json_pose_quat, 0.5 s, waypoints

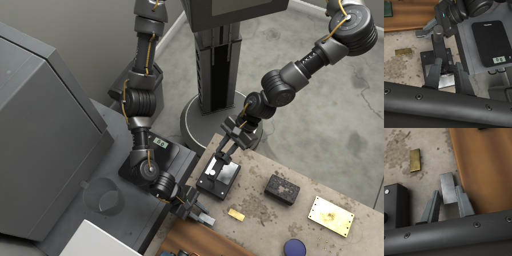R 688 -307 17, 52 51 -69, 71 -71 0, 29. L 542 -190 205, 26 -61 -75, -92 -39 0, 24. Camera 897 -339 1180, -43 7 -90, 26 96 -5
{"right": {"position": [0.688, -0.307, 0.017], "rotation": [0.152, -0.848, -0.350, -0.366], "gripper": 0.029}, "left": {"position": [0.542, -0.190, 0.205], "rotation": [0.194, 0.780, -0.518, 0.292], "gripper": 0.024}}

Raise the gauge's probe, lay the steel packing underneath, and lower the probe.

{"right": {"position": [0.688, -0.308, 0.019], "rotation": [0.153, -0.848, -0.350, -0.368], "gripper": 0.013}, "left": {"position": [0.543, -0.189, 0.205], "gripper": 0.000}}
